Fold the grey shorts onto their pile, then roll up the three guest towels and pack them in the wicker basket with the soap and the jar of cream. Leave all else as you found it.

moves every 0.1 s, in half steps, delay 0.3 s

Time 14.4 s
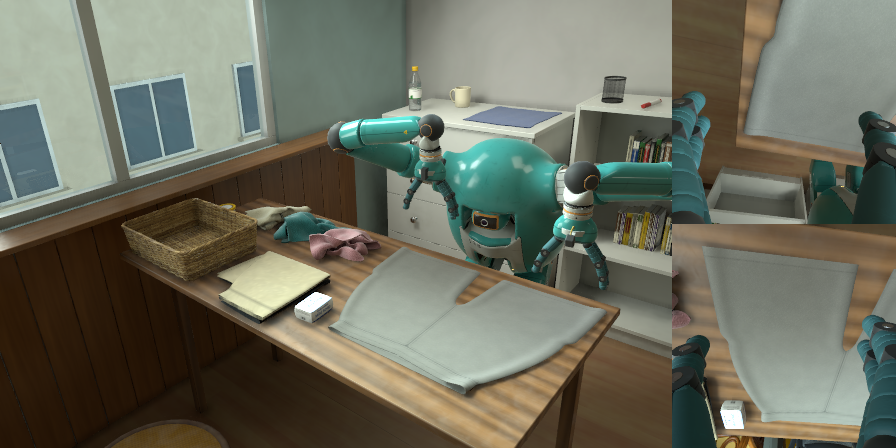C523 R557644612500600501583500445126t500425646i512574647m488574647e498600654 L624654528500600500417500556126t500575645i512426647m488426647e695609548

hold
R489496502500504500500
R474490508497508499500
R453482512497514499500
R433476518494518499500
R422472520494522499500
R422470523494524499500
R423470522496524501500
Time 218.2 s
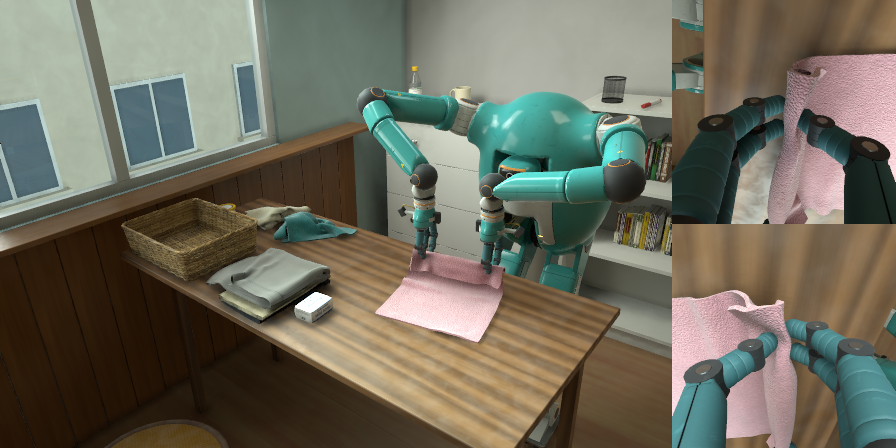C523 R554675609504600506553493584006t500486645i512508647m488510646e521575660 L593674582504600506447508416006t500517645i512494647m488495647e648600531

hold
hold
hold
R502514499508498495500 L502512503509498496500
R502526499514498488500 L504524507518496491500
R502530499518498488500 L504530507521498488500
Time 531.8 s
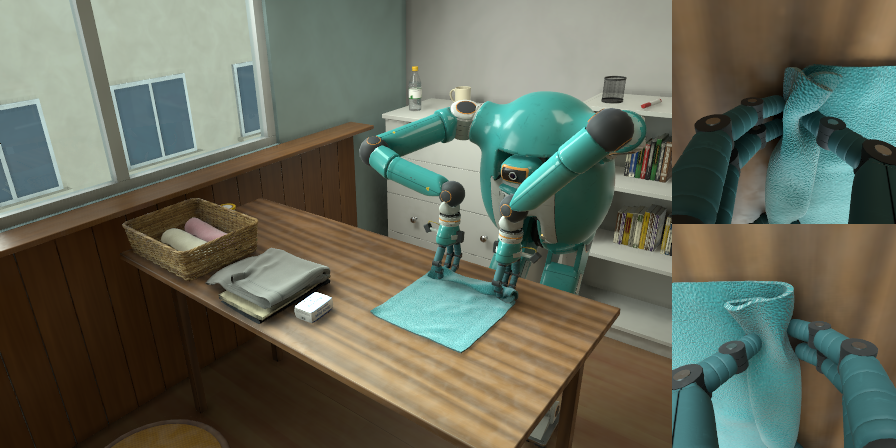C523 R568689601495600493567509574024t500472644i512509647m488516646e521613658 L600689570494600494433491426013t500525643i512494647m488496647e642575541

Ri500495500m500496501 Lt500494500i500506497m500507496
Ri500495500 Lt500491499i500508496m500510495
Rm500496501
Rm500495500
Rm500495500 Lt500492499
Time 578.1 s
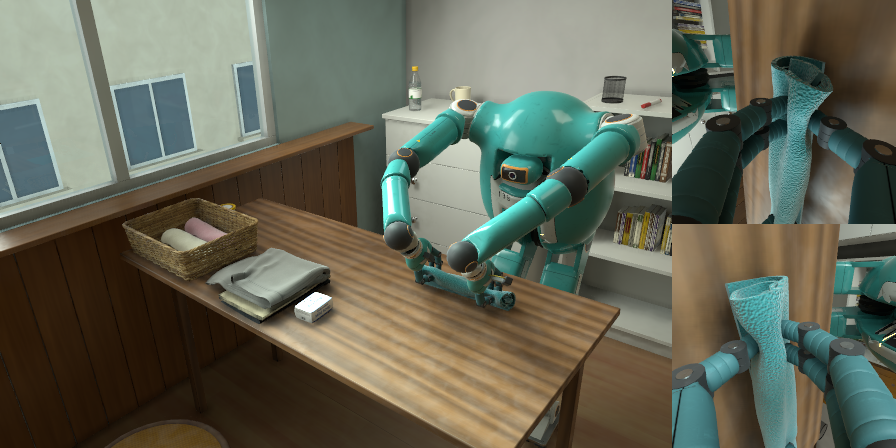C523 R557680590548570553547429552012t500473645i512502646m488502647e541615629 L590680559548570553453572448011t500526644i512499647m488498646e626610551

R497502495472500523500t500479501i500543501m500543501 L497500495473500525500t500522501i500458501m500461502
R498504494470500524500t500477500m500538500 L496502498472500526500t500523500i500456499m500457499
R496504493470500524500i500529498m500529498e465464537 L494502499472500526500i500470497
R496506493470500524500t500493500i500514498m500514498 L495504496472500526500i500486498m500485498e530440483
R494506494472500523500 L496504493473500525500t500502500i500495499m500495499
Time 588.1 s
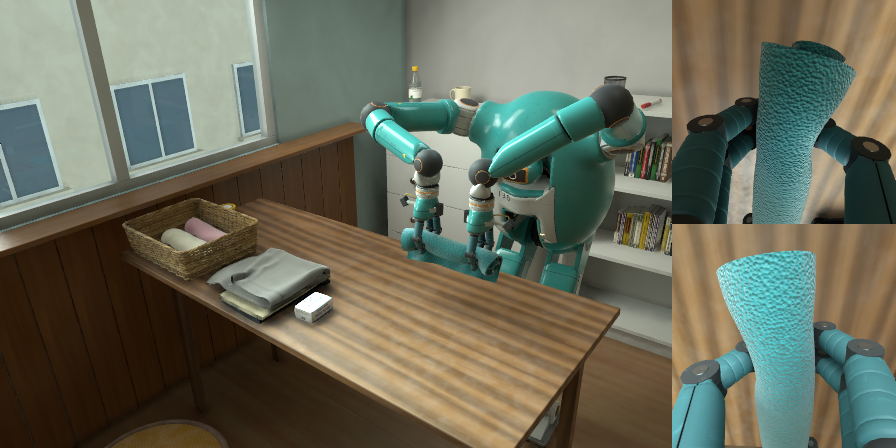C523 R547657583497600497564504577011t500485645i512513646m488513646e523584654 L576657558497600497437496422012t500518645i512489646m488489646e641562547

R431466483497496502500 L434466483497496502500
R426470482499496503500 L429470482497496502500
R422476480499496503500e504492492 L425474480497496502500
R419478479498496504500m500494498 L425478480497496502500
R431484483 L437482484497498502500
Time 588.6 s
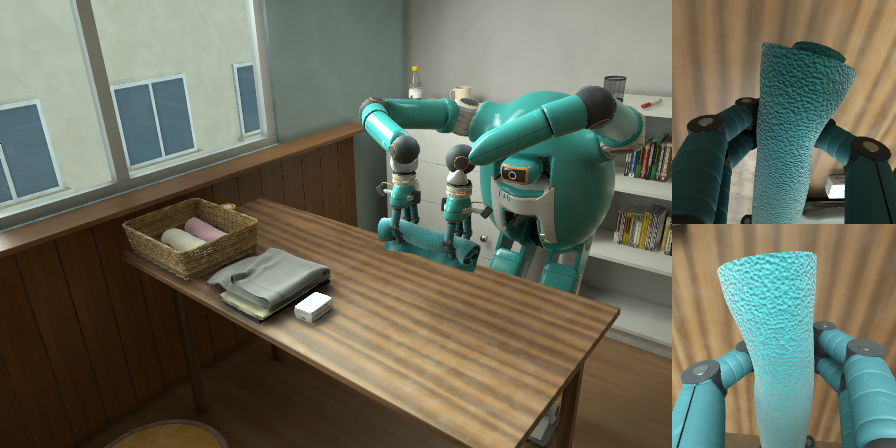C523 R530648579497600495561506579011t500485645i512513646m488513646e522583655 L559647554496600495440494420012t500518645i512489646m488489646e631566553

R450488490498498501500 L452486489497498502500
R475496495 L476494492
hold
R499500498 L501500497
hold
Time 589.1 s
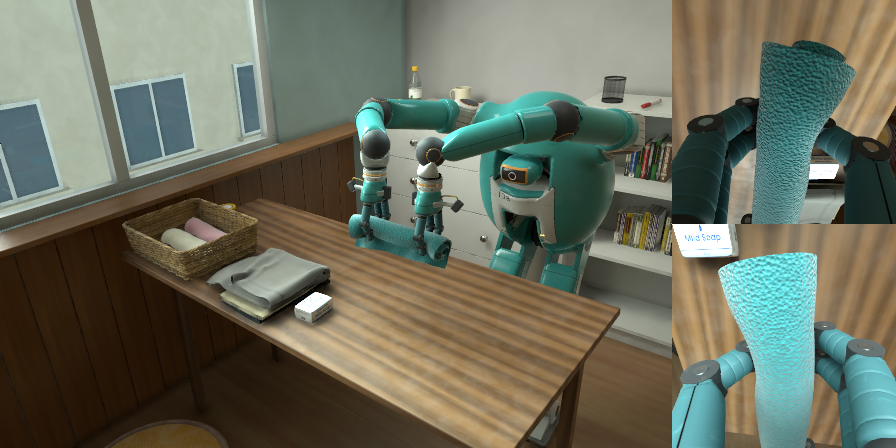C523 R513643574496600493558508581011t500485645i512513646m488513646e523583652 L543643551495600493442492419012t500518645i512489646m488489646e620575563

R498500501
hold
hold
hold
hold
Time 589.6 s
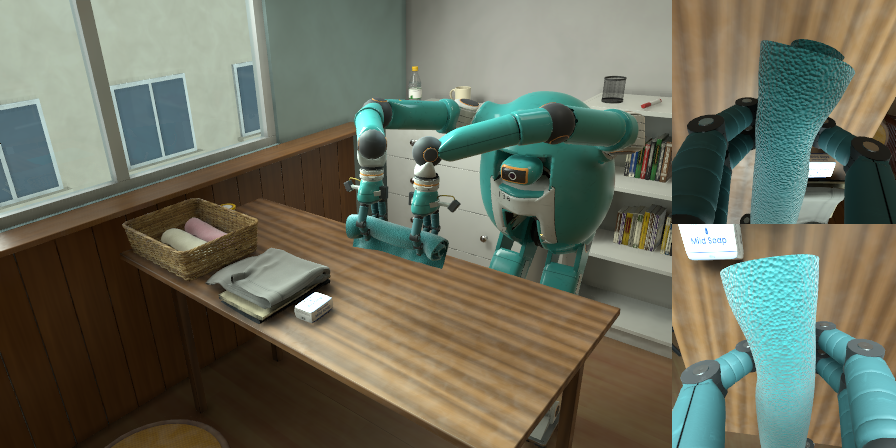C523 R513643574495600493558508581011t500485645i512513646m488513646e523583652 L543643551495600493442491419012t500518645i512489646m488489646e620574563

B500499500
B501497500
B501495500
B501492499
B502490499
B503488499
B503486499
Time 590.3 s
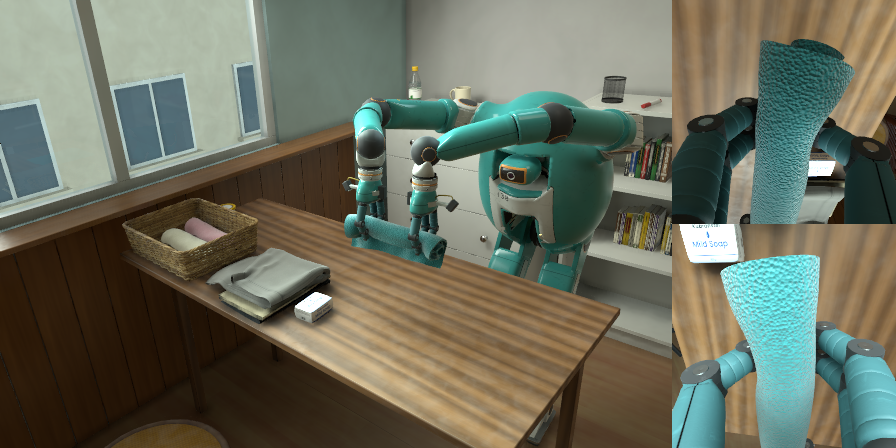C523 R511643575495600493558508581011t500485645i512513646m488513646e522583653 L541643552495600493442491419012t500518645i512489646m488489646e618574564

B503484498
B503482498
B504480498
B505479499
B505477498
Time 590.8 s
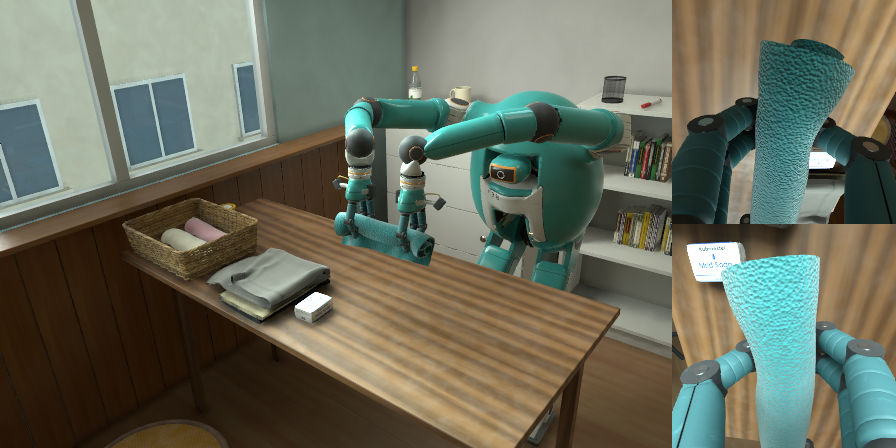C523 R504643580495600493559508580011t500485645i512513646m488513646e515583658 L533642557495600493442491419012t500518645i512489646m488489646e610574568

B505475498
B505473498
B506471498
B506469497
B506468497
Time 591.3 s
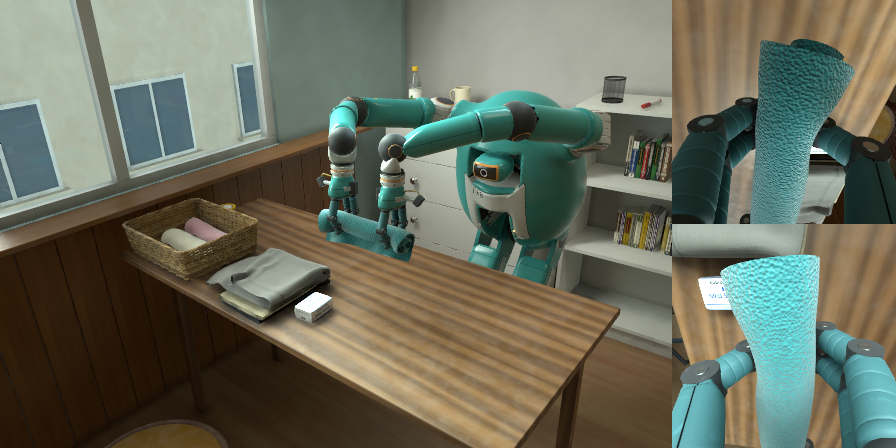C523 R492643588495600493559508580011t500485645i512513646m488513646e503583666 L521642564495600493441491420012t500518645i512489646m488489646e598574575

B506467497
B507466497
B507465497
B507464497
B508463497
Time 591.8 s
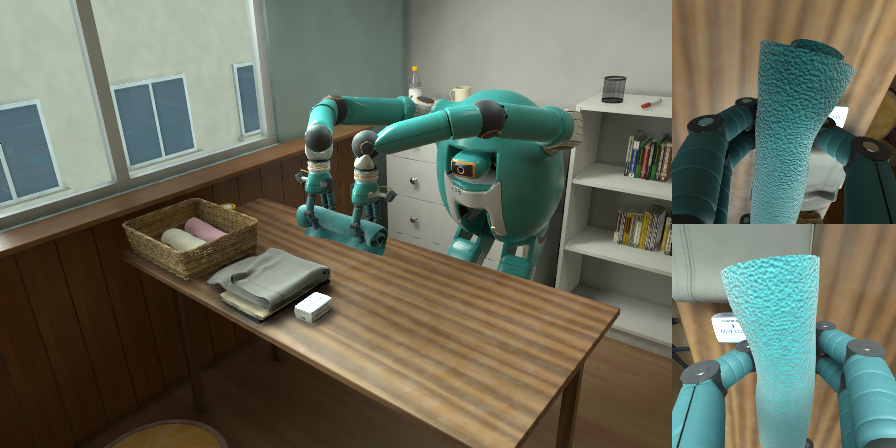C523 R476643599495600493560508579011t500485645i512513646m488513646e488583676 L505642575495600493440491420012t500518645i512489646m488489646e582574585

B508462496
B508460496
B508460497
B508460497
B508459496
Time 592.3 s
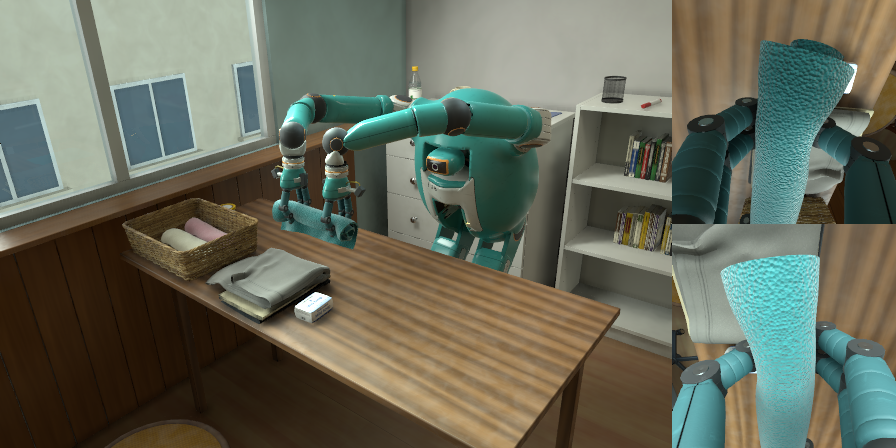C523 R457643611495600494561508579011t500485645i512513646m488513646e471583689 L486643587495600493439491421012t500518645i512489646m488489646e563574596

B508459496
B508459497
B508459497
B508459496
B508459496
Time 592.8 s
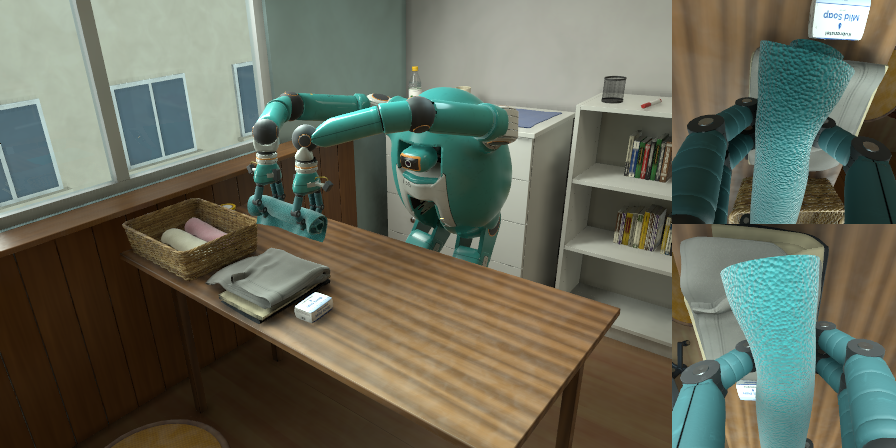C523 R437643625495600494562508578011t500485645i512513646m488513646e452583703 L466642600495600493438491422012t500518645i512489646m488489646e543574608

B508460497
B508460497
B508461497
B508461496
B508462496
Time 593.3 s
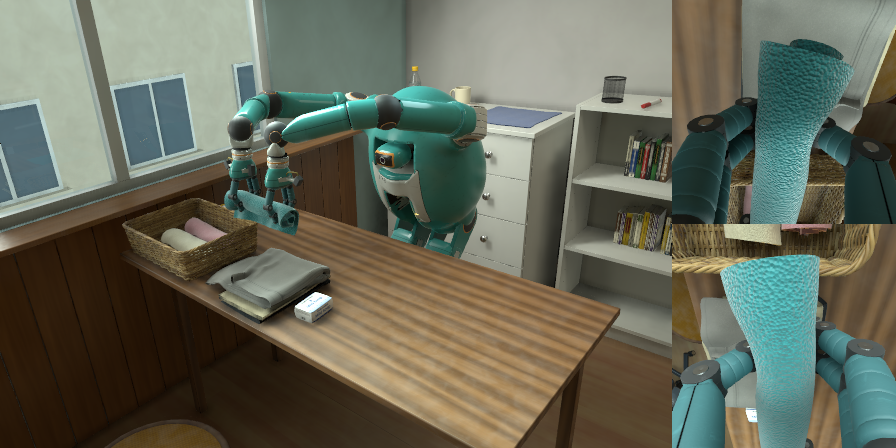C523 R418643640495600494563508577011t500485645i512513646m488513646e433583717 L446642614495600493437491423012t500518645i512489646m488489646e523574621

B507463497
B507464497
B507465497
B507466497
B506468497
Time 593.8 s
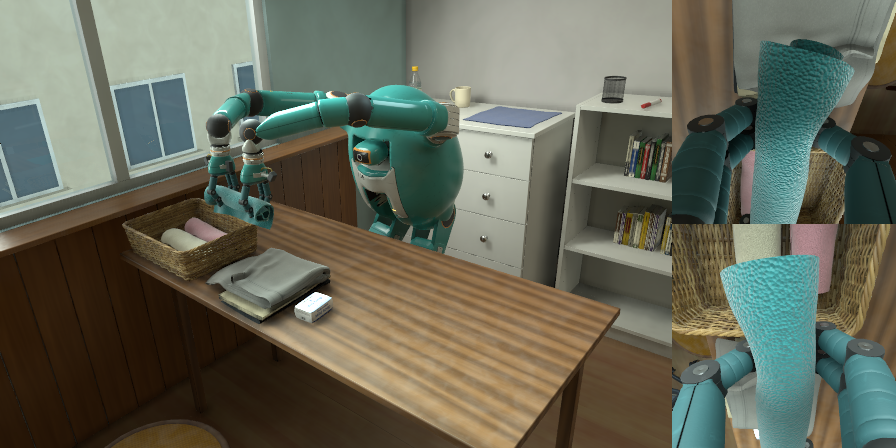C523 R399643653495600494564508576011t500485645i512513646m488513646e416583730 L427643627494600493436491423012t500518645i512489646m488489646e505574633

B506469497
B506470498
B506472498
B505473498
B505475498
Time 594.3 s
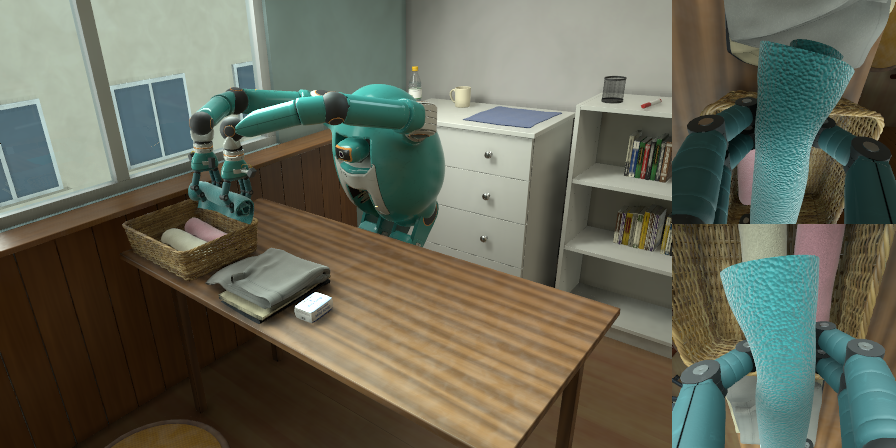C523 R384643665495600494565508576011t500485645i512513646m488513646e401583741 L412642639494600493436491424012t500518645i512489646m488489646e490574644

B505477498
B504479498
B504481498
B503483498
B503485499
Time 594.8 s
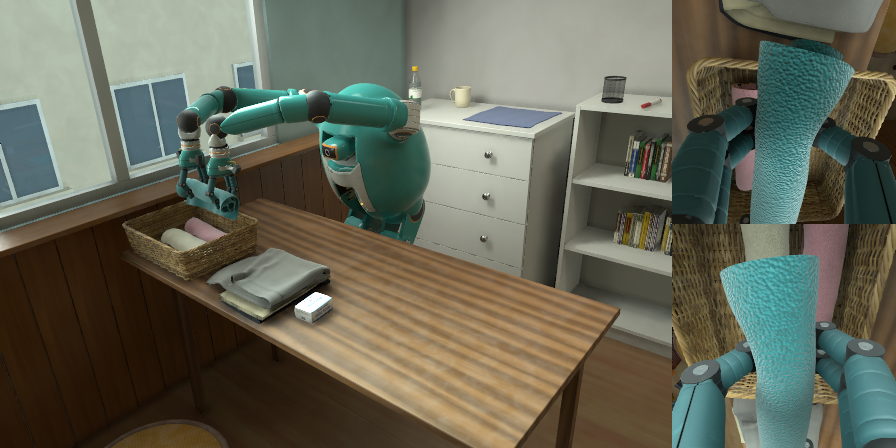C523 R373643674495600494566508575011t500485645i512513646m488513646e391583750 L400643647494600493435491425012t500518645i512489646m488489646e478574652

B503487499
B502489499
B502491499
B501494500
L502500499 B501496500
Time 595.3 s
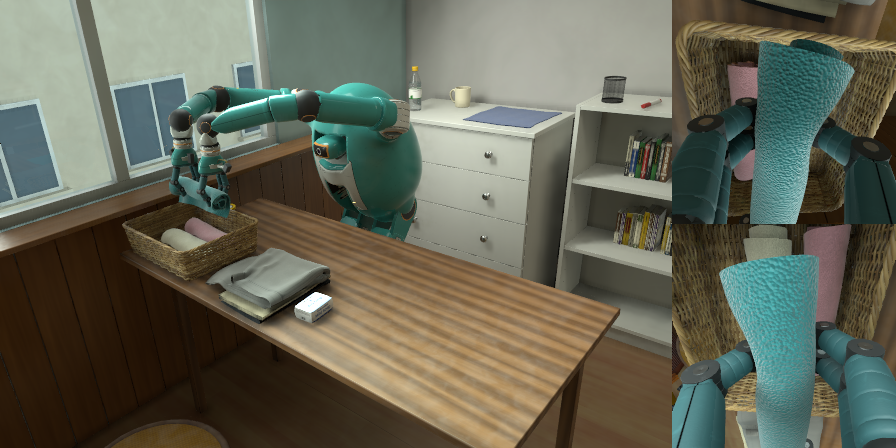C523 R366644679495600494566508575011t500485645i512513646m488513646e384583756 L393643653494600493435491425012t500518645i512489646m488489646e471574657

hold
hold
hold
L500500500
R499502503 L498502501
R497508507 L497510507
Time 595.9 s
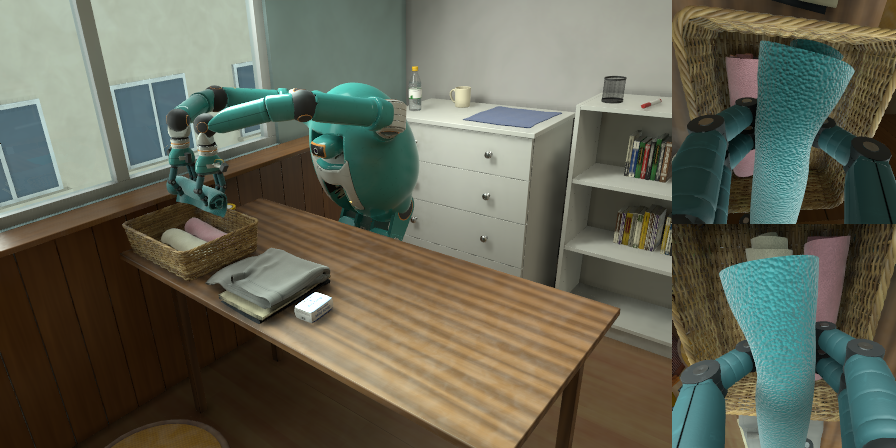C523 R364643680495600494566508575011t500485645i512513646m488513646e383583757 L392643654494600493435491425012t500518645i512489646m488489646e469574658

R496518512502500499500 L496518512502500499500
R493530519503500498500 L494530516503502498500
R493538522503502498500 L492538520503502498500
R492540520503502498500 L492542520503502498500m500506498
R492542517502500496500 L492542517503502498500
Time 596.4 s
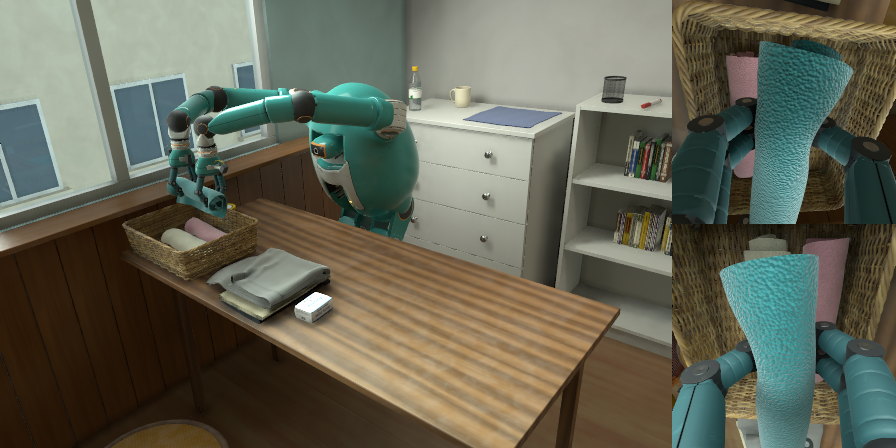C523 R364646682495600495566507575011t500485645i512513646m488513646e382584758 L391645656495600494434492425012t500518645i512489646m488489646e468577659

R496542512 L495542511503500498500
R498542508502500499500 L497544507503500498500
R501544504 L499544503
R498546501502500499500e501516494 L499546503
R498546501 L500544500
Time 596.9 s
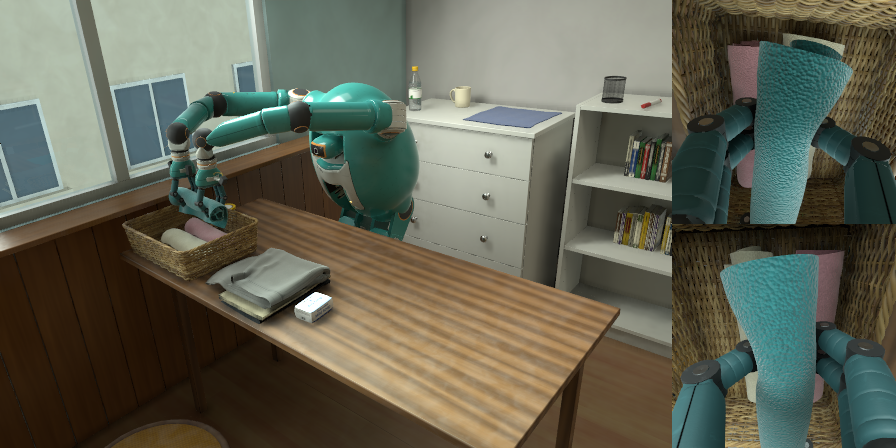C523 R362657686498600497566504575011t500485645i512513646m488513646e380590760 L389657660497600497434496425012t500518645i512489646m488489646e464586663

R500544500 L500546500501500497500
R501546502502500499500 L501548502
R499544503 L501546502
R498536501 L500536500
R500526500 L500526500
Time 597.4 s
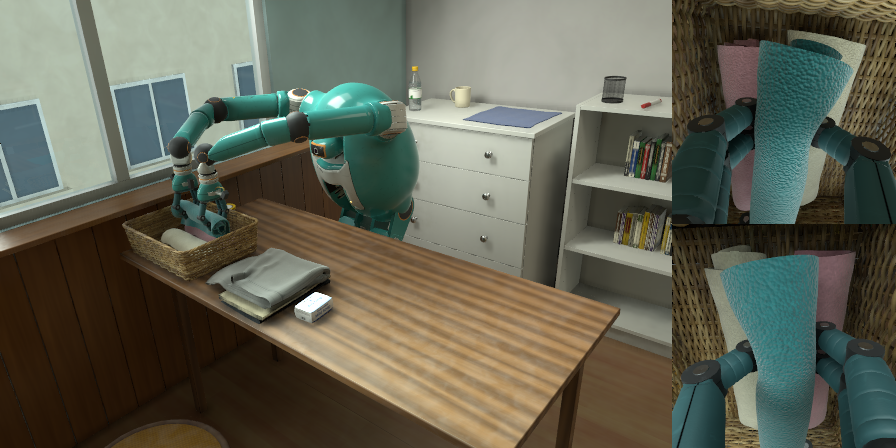C523 R362670687498600498567502575010t500485645i512513646m488513646e381596758 L389669661499600499433498425011t500518645i512489646m488489646e463595665

R500512500
R500504500
hold
L500500500
Lt500494497i500505498m500506498
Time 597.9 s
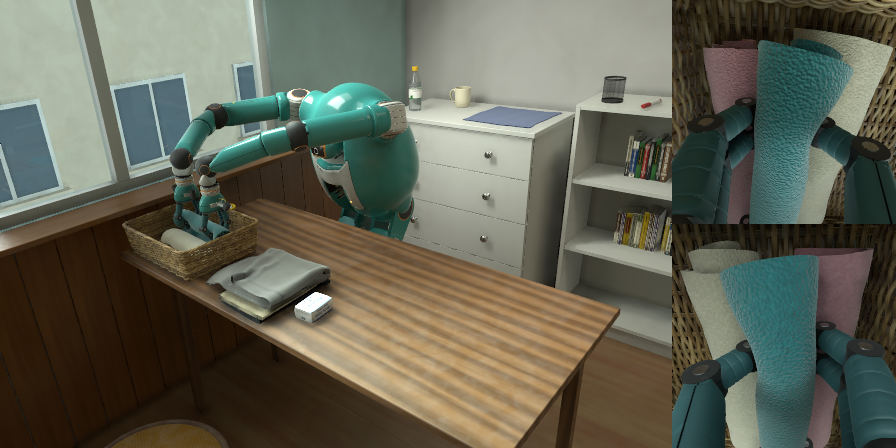C523 R362677687499600499566502575010t500485645i512513646m488513646e381599758 L389676661499600499433498425012t500518645i512489646m488489646e462599666

R500502500t500496500i500506501m500505500 L500504500t500503500i500494501m500495501
R500506500t500479502i500522502m500522502 L500506500t500519502i500477502m500477502
R500508500t500469501i500531501m500531501 L500508500t500528501i500469501m500469501
R500506500t500472500i500528500m500528500 L500506500t500526500i500470499m500470499
Rt500484499i500516499m500516499 L500504500t500514499i500482499m500482499
Rt500494499m500507499 Li500492499m500492499
